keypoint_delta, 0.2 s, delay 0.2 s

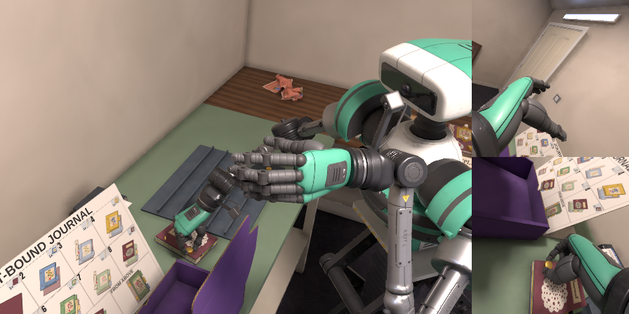R -74 939 916, 0 100 0, -86 0 -51, 7, tips 14 30 124, 16 59 126, 7 45 62, -10 42 56, -22 41 51. L 51 369 564, -89 11 44, 45 22 86, 96, tips 15 12 123, 21 -106 124, 4 -106 125, -13 -107 122, -28 -104 102. Base. Camera 979, 3 56 83, 100 -6 0

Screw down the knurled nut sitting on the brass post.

R501489500503499505498499495t500497500i500502500m500500501r500500500l500500500 L499500499 B500500500
